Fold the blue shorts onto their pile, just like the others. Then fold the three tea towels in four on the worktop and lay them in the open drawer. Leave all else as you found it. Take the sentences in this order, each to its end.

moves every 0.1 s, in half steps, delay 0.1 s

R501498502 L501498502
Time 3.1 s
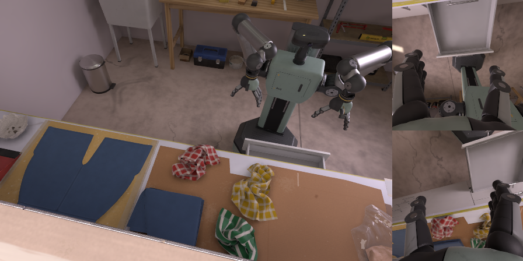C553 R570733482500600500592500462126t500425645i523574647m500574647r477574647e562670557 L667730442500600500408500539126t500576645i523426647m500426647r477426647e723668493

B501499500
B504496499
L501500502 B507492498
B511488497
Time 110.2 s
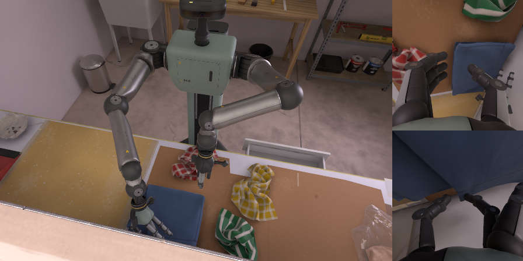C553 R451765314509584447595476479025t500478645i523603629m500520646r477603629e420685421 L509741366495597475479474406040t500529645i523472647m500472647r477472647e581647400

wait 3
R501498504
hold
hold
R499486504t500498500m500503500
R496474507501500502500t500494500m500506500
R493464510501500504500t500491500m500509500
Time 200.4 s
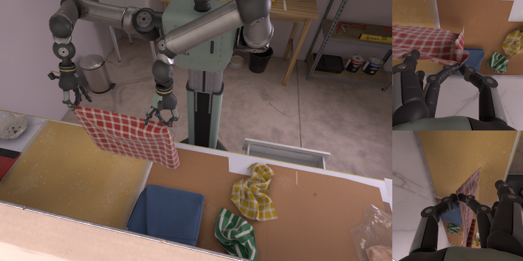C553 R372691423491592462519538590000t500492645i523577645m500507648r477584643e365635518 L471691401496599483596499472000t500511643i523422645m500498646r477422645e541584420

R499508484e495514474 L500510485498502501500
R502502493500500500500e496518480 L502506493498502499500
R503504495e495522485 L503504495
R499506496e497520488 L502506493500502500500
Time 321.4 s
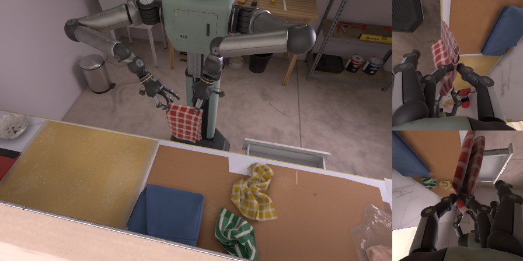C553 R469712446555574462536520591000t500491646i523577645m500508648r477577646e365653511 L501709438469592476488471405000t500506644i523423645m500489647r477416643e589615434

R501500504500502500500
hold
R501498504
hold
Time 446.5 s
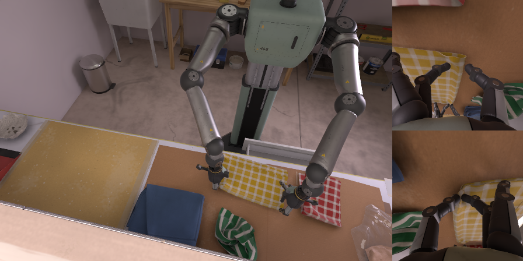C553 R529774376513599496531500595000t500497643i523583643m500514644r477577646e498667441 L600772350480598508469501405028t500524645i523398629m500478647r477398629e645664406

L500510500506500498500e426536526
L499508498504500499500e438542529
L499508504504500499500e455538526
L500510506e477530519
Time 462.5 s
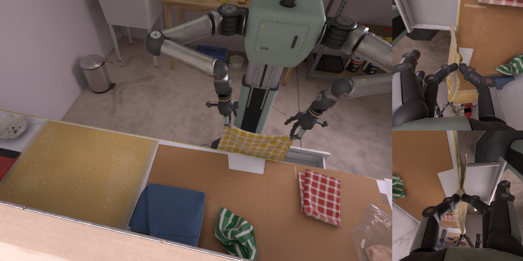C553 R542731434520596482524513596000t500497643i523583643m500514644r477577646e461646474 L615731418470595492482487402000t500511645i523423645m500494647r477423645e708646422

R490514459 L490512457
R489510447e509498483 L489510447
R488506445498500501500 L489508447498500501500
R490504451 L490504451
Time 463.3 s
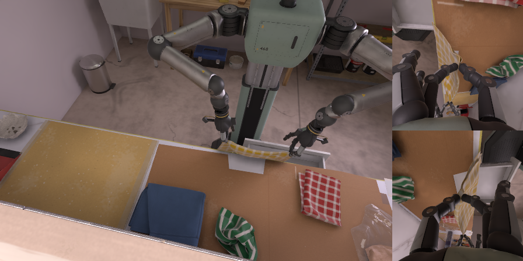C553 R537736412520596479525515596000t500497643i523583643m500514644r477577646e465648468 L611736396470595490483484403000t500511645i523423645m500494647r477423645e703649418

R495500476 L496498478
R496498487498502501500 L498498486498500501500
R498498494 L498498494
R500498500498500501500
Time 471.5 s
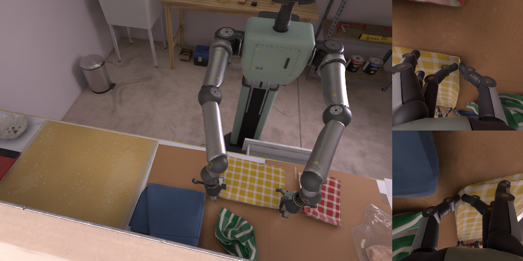C553 R527775364517598507519489597000t500497643i523584643m500514644r477578645e517680431 L600775348484598514477510403000t500511645i523422645m500494647r477422645e639679404

R502494506t500482502i500519486m500506502r500517490 Lt500511500i500481489m500487500r500481489
R500492506t500481501m500508502r500514491 L502494508t500512500i500484489m500485500r500484489
Rt500487501i500510492r500511492 L502494508i500489492r500489491
R500494506m500503500r500508493 L502492506t500505500i500495495m500494500
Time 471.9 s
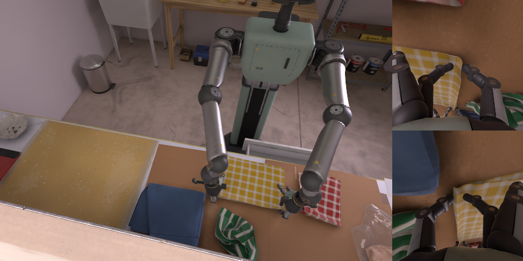C553 R527774364517598507519489598021t500481645i523599632m500520646r477596635e517679431 L600774348484598514477510403020t500520645i523402633m500482646r477402633e639679404

R502494506i500503497m500501500 L502494506i500496496m500498500r500498498
Rt500499500 Li500496496r500495496
R502496508i500501499 Li500498498
Ri500502498r500500501 L502496508
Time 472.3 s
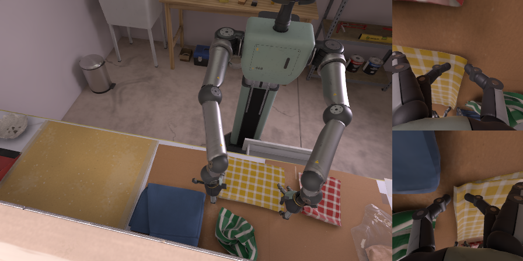C553 R527773364517598507519489597026t500477645i523601631m500521646r477602629e517679431 L600773348484598514477510403027t500523645i523401633m500479646r477402633e639678404

hold
R500498508r500501500 Li500498498
Rt500498500m500502500 Lt500502500m500498500
R501488510498500501500t500494500m500505500 L502490508t500506500m500494500
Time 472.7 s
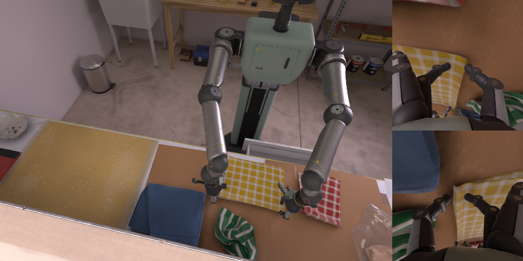C553 R527773364517598507519489597026t500477645i523601631m500521646r477603629e516679431 L600773348484598514477510403027t500523645i523403634m500479646r477398630e639678404

R501476512496498501500t500493500m500507500 L503478510498498499500t500507500i500498498m500494500
R501466512496496499500m500505500e467472510 L502466514496496499500t500505500m500495500
R504462513496496499500t500497500e469468509 L505462515496494499500i500497497
R504470513494492502500 L505468517496490499500
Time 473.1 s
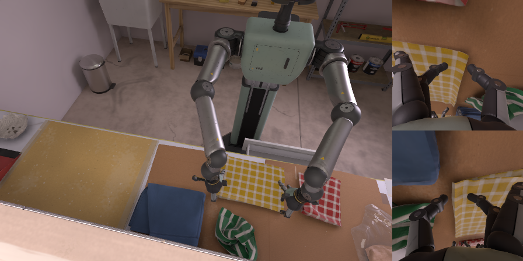C553 R527767365517598505517492598039t500471645i523601631m500528646r477602630e507672433 L600767349484598511480508402039t500529645i523405636m500472647r477398630e648674403

R505478509494488502500 L504478520496484499500i500495496
R506484507494482502500 L502482522496480499500
R508484506495478504500 L499482525496478499500
R512486507493474504500 L497482532494476500500i500496496
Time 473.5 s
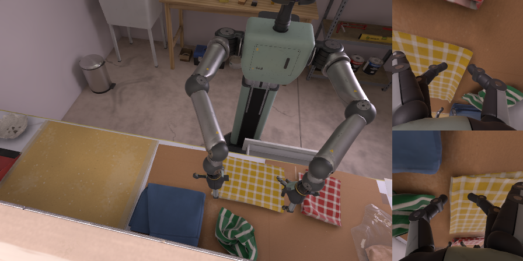C553 R528764366515599502507497600040t500470645i523601631m500528646r477602630e503669435 L600763352484599506492505400040t500529645i523402633m500472647r477398630e657672403

R516486506493474504500 L496484537494474502500i500496496e542490502
R518488505493474504500 L495486541496472501500
R523488501492474502500 L492486542496472499500i500497498
R523490500493474504500 L490490545494472500500
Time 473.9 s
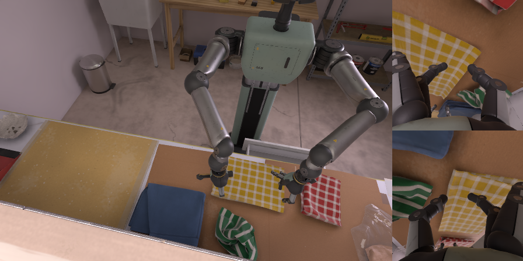C553 R531761366512599500487502599040t500470645i523601631m500528646r477602630e503665435 L599760360483599499512501401040t500529645i523401633m500472647r477398630e668670404

R525492499493474504500 L488490545494474502500i500496496
R527494500493474504500e513502494 L488492545494474502500i500498498
R527494500493474504500e513504494 L488492545494472500500
R525494499492474502500 L486494546496472499500
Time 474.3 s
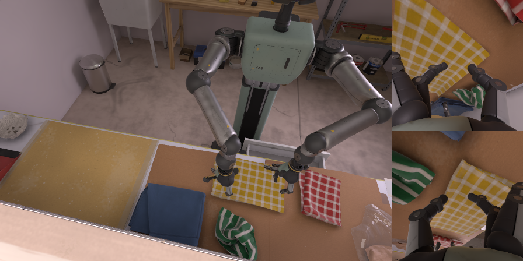C553 R537760366509600496467506594040t500470645i523601631m500528646r477602630e504664434 L597759369484598490532496405040t500529645i523398630m500472647r477398630e674672405

R524494497492474502500 L484494544496474501500
R525498499493472504500 L483498542494474500500e489492497
R525498499493474504500 L484498538494472500500e477478494
R524498497495474504500e511498495 L484498538496472501500e476474495
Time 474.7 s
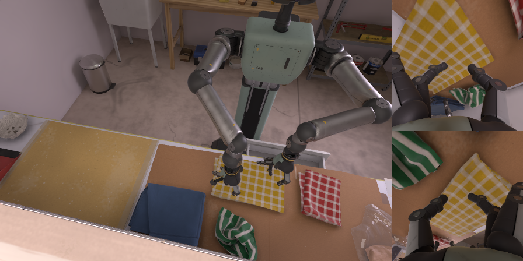C553 R543759364507599492446511584040t500470645i523601631m500528646r477602630e507662434 L593758379487598482553492416040t500529645i523398629m500472647r477398630e672670405

R522500498499474504500e534500488 L483500536499472502500e480478495
R522502498502472506500 L481502535499472504500e474492495
R526502497500472506500 L483504534501474504500e474502495
R526504497499474504500 L481506535501474504500e472498496
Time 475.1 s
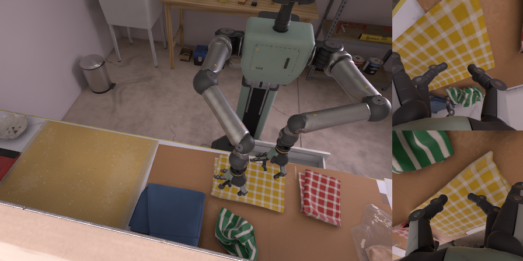C553 R548760363505600493430508571040t500470645i523601631m500528646r477602630e513661431 L589759386489597479570493429040t500529645i523398629m500472647r477398630e667668404

R524504497499474504500 L479504533499472504500e465490496
R522508498499472504500 L477508534499472504500e463494496
R526508497499472504500 L475510535499472504500e460492497
R526510497499474504500 L474512533499472504500e451490498
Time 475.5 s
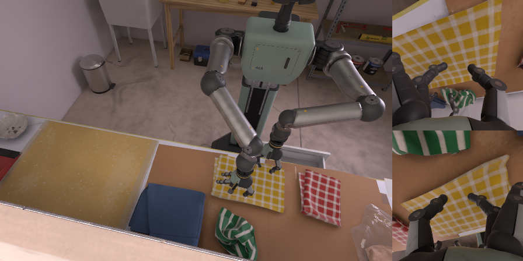C553 R554762362503600493416506554040t500470645i523601631m500528646r477602630e521662430 L584761393490597476584495445040t500529645i523398629m500472647r477398630e659665403

R528512496499474504500 L476514532501474504500e456498498
R526510495499474504500 L475514530501474504500
R527514498499476504500 L476516532499476504500e456508500
R520510498499480504500 L476512526499478502500e455492503
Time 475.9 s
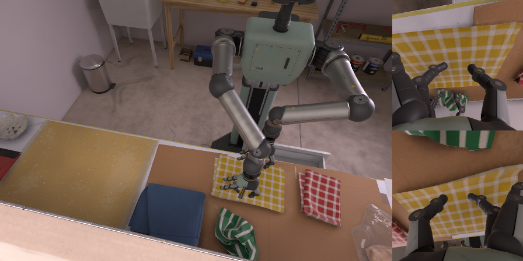C553 R559764361501600494408503539040t500470645i523601631m500528646r477602630e527663428 L579764399492597475592498461040t500529645i523398629m500472647r477398630e652666403

R518510499499480504500 L480512523499480502500e461500503
R516510497499484502500 L481510520501484502500e470508503
R516506499501488502500 L486508517501488502500
R511504501501490502500 L489506514501490502500
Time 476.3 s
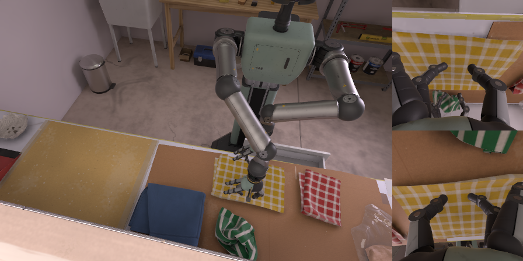C553 R563767360499600493404501526040t500470645i523601631m500528646r477602630e533664428 L575767403494596474597499474040t500529645i523398629m500472647r477398630e643665403

R508504500499492502500 L493504510501492502500
L495502506
R501498504500498500500 L497500503
hold
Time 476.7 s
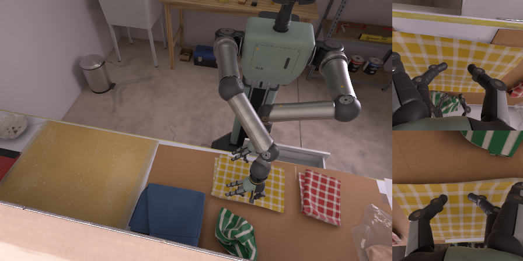C553 R565768359498600493402500522040t500470645i523601631m500528646r477602630e537665427 L574768404494596474598500479040t500529645i523398629m500472647r477398630e641667404

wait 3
R499498502 L500498500
R498498499 L499498498
L499498498
hold
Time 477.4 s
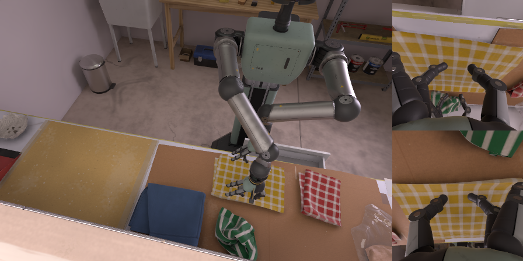C553 R564768359498600493402500521040t500470645i523601631m500528646r477602630e537665428 L573768404494596474598500479040t500529645i523398629m500472647r477398630e640667404

hold
hold
R501502504e506518498 L501504502
R501508504e506526498 L499510502
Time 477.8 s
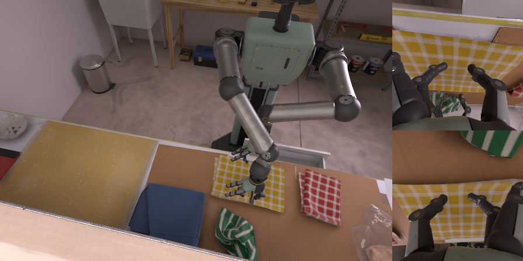C553 R565768359498600493402500521040t500470645i523601631m500528646r477602630e537666427 L573768404494596474598500479040t500529645i523398629m500472647r477398630e641667404

R500516506e506524498 L499516504
R500518506e508522498 L499520504
R501518504e512526499 L499522504
R501518504 L499522504
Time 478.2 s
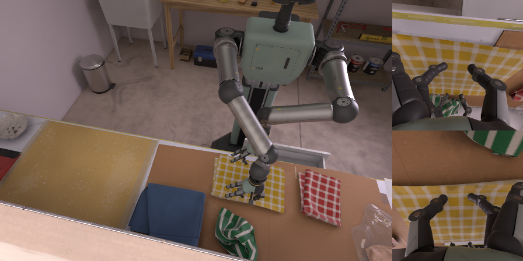C553 R565772359498600493402500521040t500470645i523601631m500528646r477602630e537669427 L573772404494596474598500479040t500529645i523398629m500472647r477398630e640669404

R501518504 L499520504
R499518504 L501520502
R499516504 L501518502
R499510504 L501512502
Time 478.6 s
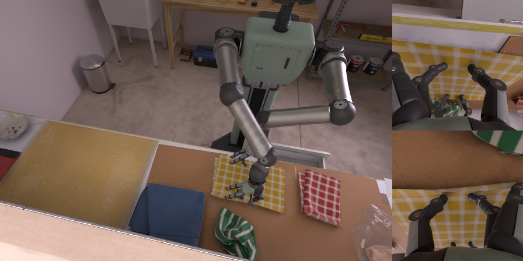C553 R565776359498600493402500521040t500470645i523601631m500528646r477602630e538673427 L573777404494596474598500479040t500529645i523398629m500472647r477398630e639673404

R499510504
Rm500500501 L501506502499500498500
hold
hold
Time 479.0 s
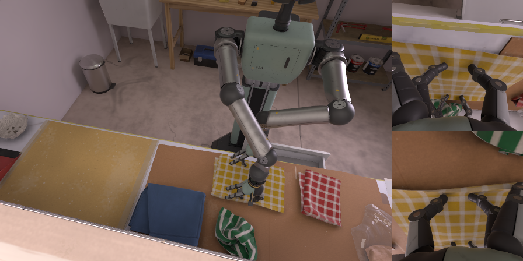C553 R565776359498600493402500521040t500471645i523601631m500528646r477602630e539674428 L573777404494596473598500479040t500530645i523398629m500473646r477398630e639673404

Rt500501500i500502498 Lt500499500m500500501
Rt500505500m500496501 Lt500495500m500504501
hold
hold
Rt500505500m500501500 Lt500495500m500504500
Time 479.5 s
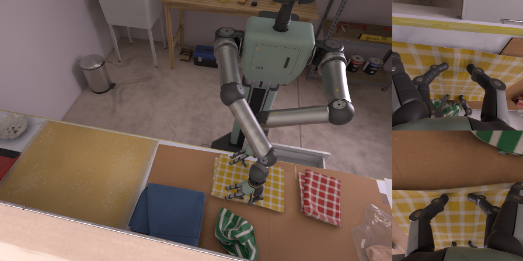C553 R565776359498600493402500521036t500473645i523600632m500527646r477602630e539674428 L573777404494596473598500479035t500527645i523398629m500475646r477398630e638674404

Rt500505500m500501500 Lt500495500m500504500
Rt500505500 Lm500504500
Rt500505500 Lt500495500m500504500
Rt500505500m500501500 Lt500495500m500504501
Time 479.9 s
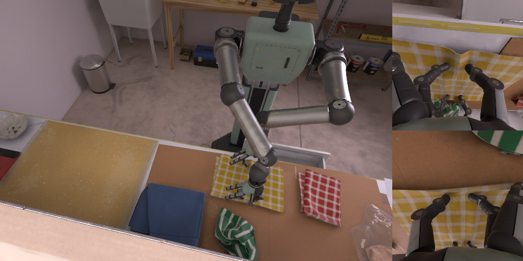C553 R565776359498600493402500521035t500476645i523600632m500529646r477602630e539674427 L573777404494596473598500479029t500524645i523398629m500477646r477398630e638674404

Rt500505500 Lt500495500
Rt500505500 Lt500495500m500504501
Rt500508497i500501499m500487497r500499501 Lt500495500m500505500
Rt500516493i500499501m500473492r500496503 Lt500495500m500505500
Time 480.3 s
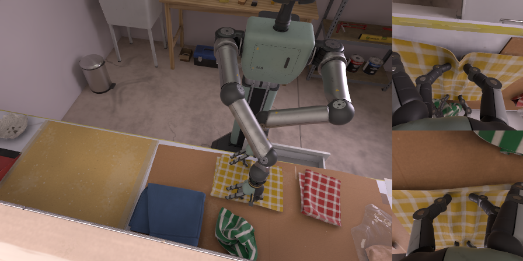C553 R565776359499600493402500521030t500480645i523600632m500528646r477602630e539674427 L573777404494596473598500479021t500520645i523398629m500481647r477398630e638673404

Rt500523489i500495504m500464485r500493506 Lt500494500m500505500
Rt500521491i500494505m500472488r500493505 Lm500505500
Rt500517493i500493505m500480492r500494505 Lt500494499m500504500
Rt500516494i500494504r500493505 Lt500494499m500504500
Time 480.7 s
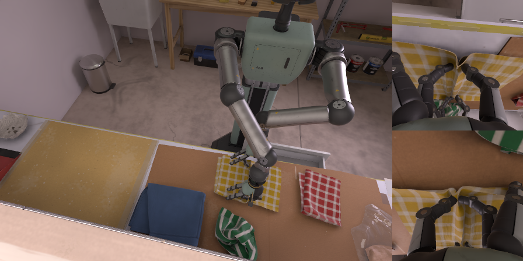C553 R565777359499600493402500521000t500491640i523595636m500508639r477595636e539674428 L573777404495596473598499479013t500516645i523398629m500485646r477398630e638673404

Rt500516493i500495503m500481492r500493504 Lt500494500m500504501
Rt500517492i500494503r500495503 Lm500504500
Rt500518492i500494504m500480491r500495503 Lt500495500m500504500
Ri500493504m500479490r500493504 Lt500494500m500501500
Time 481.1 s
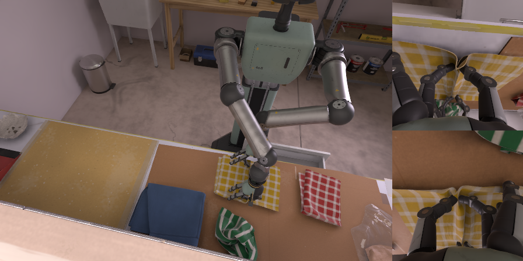C553 R565776359499600493402500521000t500491642i523587641m500508641r477588640e539674428 L573777404494596473598500479007t500512645i523398629m500488647r477398630e638673404

Rr500494503 Lt500495498m500507498
Rt500518491i500498501m500478489 Lt500486493i500504504m500521490r500502501
Ri500498501m500477489r500497501 Lt500478488i500506505m500533481r500505504
Rt500518491r500496501 Lt500477486i500506505m500533479r500507506
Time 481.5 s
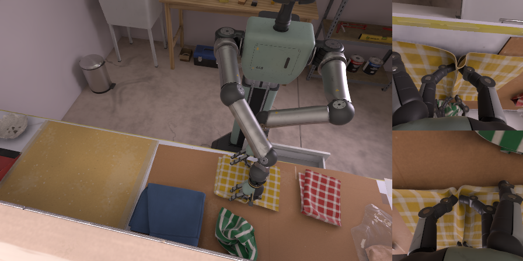C553 R565776359498600493402500521000t500492642i523582644m500509642r477581644e539674428 L573777404495596473598499479000t500509645i523401632m500491646r477403634e638673404

Lt500477487i500506505r500506504
Rt500519490r500498501 Lt500478487i500506505r500504503
Ri500499500 Li500507505r500503502
Rr500499501 Lr500505503
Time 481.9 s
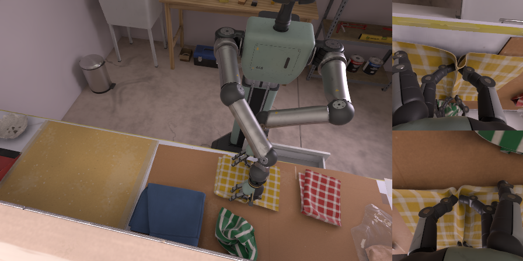C553 R565776359498600493402500521000t500492643i523581644m500509642r477579644e539674428 L573777404495596473598499479000t500508644i523407637m500491645r477408638e638673404

Ri500499500 Lr500503502
Ri500498501 Li500504502r500504502
Li500505503r500504502
Li500506503
Li500506504r500504502
Ri500499500 Li500506503r500504502
Li500506503r500504502
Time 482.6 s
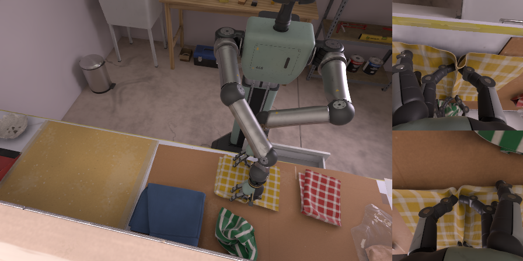C553 R565776359498600493402500521000t500492643i523577645m500509642r477579645e539674428 L573777404494596473598500479000t500508644i523413641m500491645r477418643e639674404

Li500504502r500503501
Li500506503r500503501
Li500507504
Lr500502501
hold
Li500506503
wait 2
Li500506503
R497502503 L501500502
R497492503 L501490502
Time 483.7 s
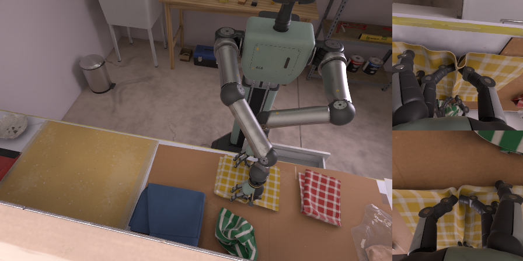C553 R565776359498600493402500521000t500492643i523577645m500509642r477579645e539674428 L573777404494596474598501479000t500508644i523415642m500491645r477423645e639673404

R497478503m500476488 L501476502i500506503
R499460502 L501458504t500480489i500506503m500530483
R499446504 L501446504t500486493i500505502m500522489r500502500e498452501
R500440506t500520489m500476487 L501440504498500501500t500490495m500515493e495432504
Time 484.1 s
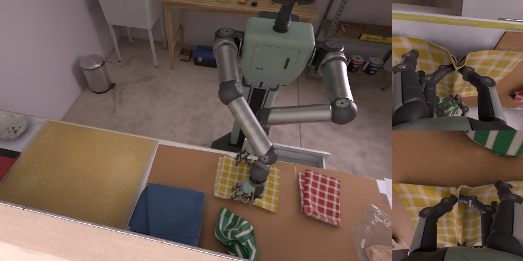C553 R565770359498600493402500521000t500492643i523577645m500509642r477578645e537670427 L573771404494596474598500479000t500508644i523421645m500491645r477423645e639670404

R499438504 L499438504i500501500r500501500e497440505
R499438504 L499436504r500499500e504450505
R501436504502500499500 L501436502r500498500e501436510
R501440504 L503438503498500501500i500499500e501438512
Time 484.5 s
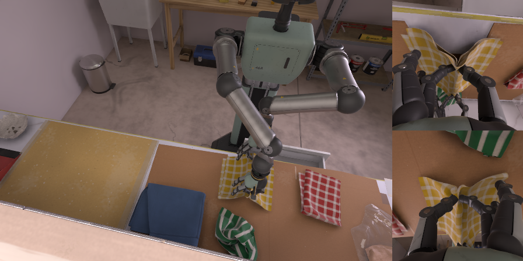C553 R565757359498600493402500521000t500492643i523577645m500509642r477578645e534661428 L573757405494596473598500479001t500509644i523424645m500491646r477424645e639657405

R499438504 L501438504e505452511
R500438506 L500438506e506444515
R500438506 L502438506e504434522
R500438506 L502436506498500501500
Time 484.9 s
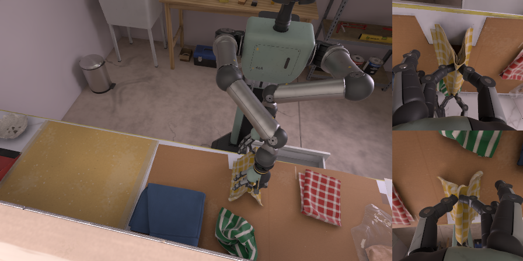C553 R565744360499600494402500521000t500492643i523577645m500509642r477578645e533653429 L574744405494596472598500478001t500509644i523423645m500491646r477423645e640643408

R500442506502500499500 L502440508e509454518
R502446506 L502444506e507448523
R502454506 L501454504e504454522
R501466504 L502466506
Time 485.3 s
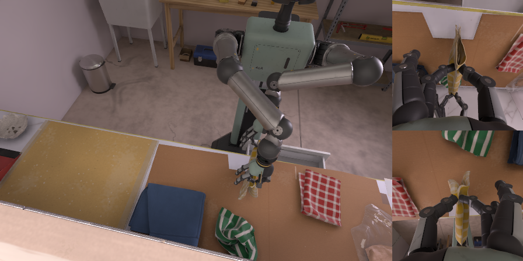C553 R565730360499600495402500521000t500492643i523577645m500509642r477578645e534645431 L574730406494595471598500478001t500509644i523423645m500491646r477423645e642628414

R499480504 L501480504498500501500
L501492502
R499498502
hold
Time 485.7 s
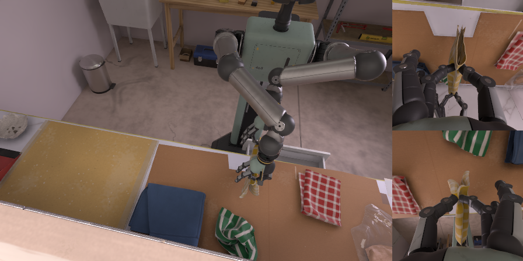C553 R565728361499600495402500521000t500492643i523577645m500509642r477578645e534643431 L574728406493595470598500478001t500509644i523423645m500491646r477423645e643626415

hold
hold
hold
L499500504
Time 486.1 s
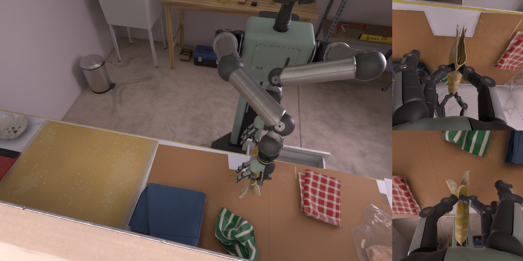C553 R565728361499600495402500521000t500492643i523577645m500509642r477578645e534643431 L574728406493595470598500478001t500509644i523423645m500491646r477423645e643626415

hold
hold
hold
hold
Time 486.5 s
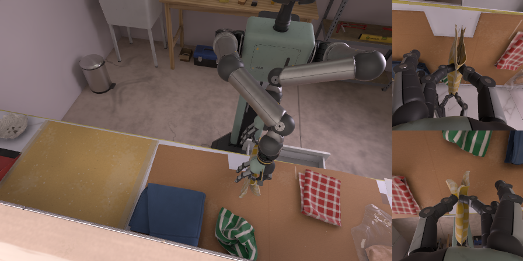C553 R565728361499600495402500521000t500492643i523577645m500509642r477578645e534643431 L574728406493595470598500478001t500509644i523423645m500491646r477423645e643626415

hold
hold
hold
hold
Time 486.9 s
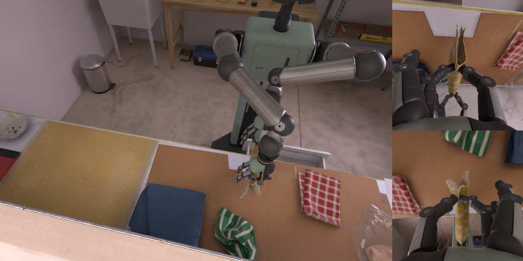C553 R565728361499600495402500521000t500492643i523577645m500509642r477578645e534643431 L574728406493595470598500478001t500509644i523423645m500491646r477423645e643626415

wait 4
R499498504500502500500 L503498503
R497498505500504500500 L506498505500502500500
R496498507500506500500 L507498504500506500500
R496500509502508499500 L507498504500508500500
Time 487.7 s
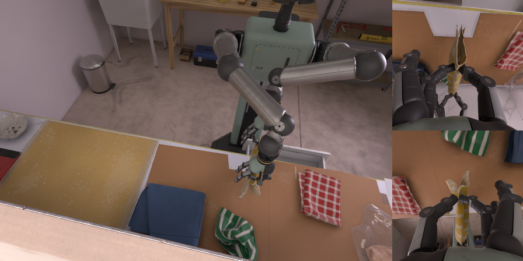C553 R565728361499600495403500522000t500492643i523577645m500509642r477578645e534643431 L574728406493595470598500478001t500509644i523423645m500491646r477423645e644626415

R496500509502508499500e505494503 L510498505499508498500
R495498510500508500500 L510498505499508498500
R493496512500510500500 L512498505502510499500
R493498512502512499500 L512498505502510499500
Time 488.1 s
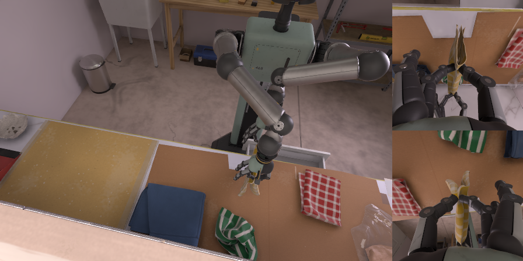C553 R564728362499600496404500528000t500492643i523577645m500509642r477578645e533642432 L576728407492595471596499472001t500509644i523423645m500491646r477423645e646626414

R493500512502512499500 L514500506500512500500
R494498514501514498500 L516498506500514500500
R492498517501516498500 L518498505500514500500
R493498519502516499500e490496503 L519498507500514500500
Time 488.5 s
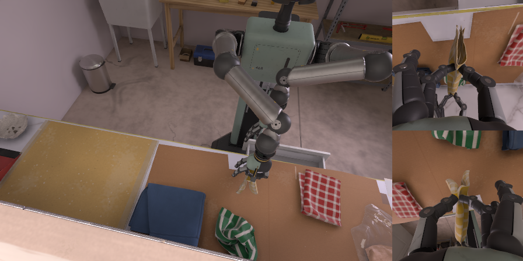C553 R563728364500600497407501537000t500492643i523577645m500509642r477578645e529641432 L579728408489595472593500463001t500509644i523423645m500491646r477423645e651626414

R494498521502516499500e493490504 L519498509502516499500
R494498521502518499500e488496503 L521498506501518498500
R494498523502520499500e484500503 L523500506499520498500
R492498523501520498500e485492505 L521498506500520500500
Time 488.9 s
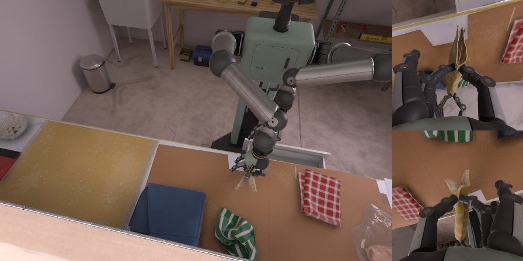C553 R561728368500600499413501549000t500492643i523577645m500509642r477578645e526640434 L584728408487596474588499452001t500509644i523423645m500491646r477423645e658627414

R493498527501522498500e481490508 L523498508502520499500
R494498529501522498500e477496507 L523498508499520498500
R496498530501520498500 L523498508499520498500
R495498533501520496500 L523498508499520498500
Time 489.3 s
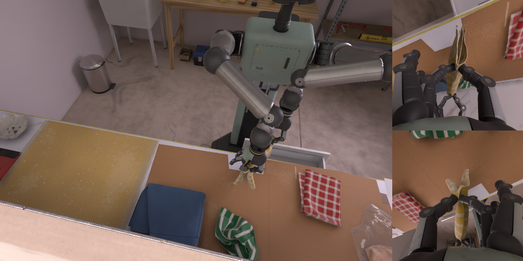C553 R560728373501600500422501563000t500492643i523577645m500509642r477578645e520638435 L589728409483596477579499439000t500509644i523423645m500491646r477423645e666627415

R495500533501522496500 L523500508499520498500
R497500534501522498500 L521500506499520498500e531502506
R497498534501522498500e478496509 L521498506499522498500
R500498535501522498500e481488512 L523498508499522498500
